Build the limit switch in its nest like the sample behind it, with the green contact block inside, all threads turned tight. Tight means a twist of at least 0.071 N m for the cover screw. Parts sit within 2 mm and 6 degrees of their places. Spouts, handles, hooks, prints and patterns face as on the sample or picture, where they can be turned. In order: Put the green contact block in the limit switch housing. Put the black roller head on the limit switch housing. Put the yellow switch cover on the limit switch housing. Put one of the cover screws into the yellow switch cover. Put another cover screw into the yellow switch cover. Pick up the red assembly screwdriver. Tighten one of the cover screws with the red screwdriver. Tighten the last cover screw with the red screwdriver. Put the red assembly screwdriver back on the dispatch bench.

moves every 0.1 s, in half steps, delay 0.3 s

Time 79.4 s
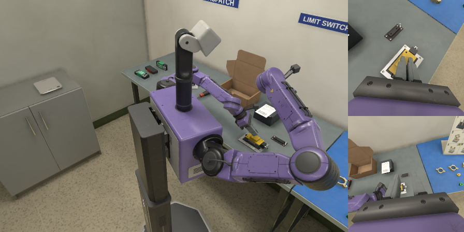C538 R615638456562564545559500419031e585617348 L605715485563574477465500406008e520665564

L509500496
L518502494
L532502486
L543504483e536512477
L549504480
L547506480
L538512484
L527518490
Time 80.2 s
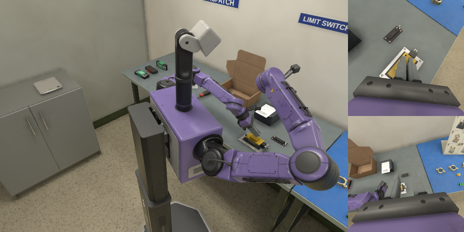C538 R615637456562564545559500419031e585617348 L610716483563574477465500406008e525666561

L516520493
L509518498
L504516499
L502516500
L500514500
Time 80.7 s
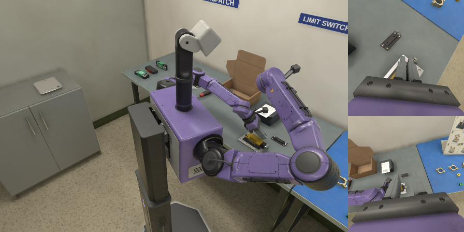C538 R615638456562564545559500419031e585617348 L617719481563574477465500406008e529668558

L500512500
hold
hold
hold
hold
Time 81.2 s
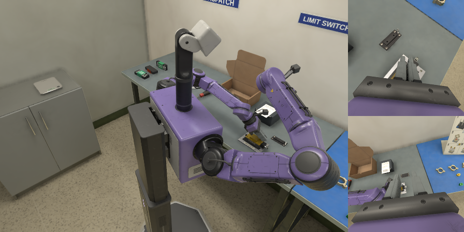C538 R615638456562564545559500419031e585617348 L617721481563574477465500406008e529669558

L500498500500500500510
L500498500500500500505
hold
L500502498
L500494500
L500482500
